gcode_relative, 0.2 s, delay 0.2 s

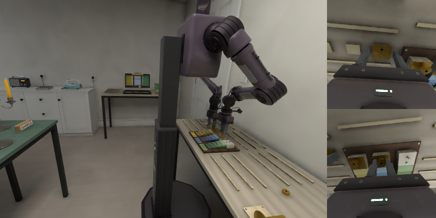R 287 9 70, 0 0 -100, 0 -100 0, 25. L 304 209 25, 0 0 -100, 1 -100 0, 69. Base. Camera -266 -824 478, 16 95 -28, 99 -15 4

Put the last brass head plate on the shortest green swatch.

T1 G91 G1 X0.6 Y0.1 Z-1.1 A0.0 B0.0 C0.0 S12.9
T2 G91 G1 X-0.2 Y0.7 Z-0.8
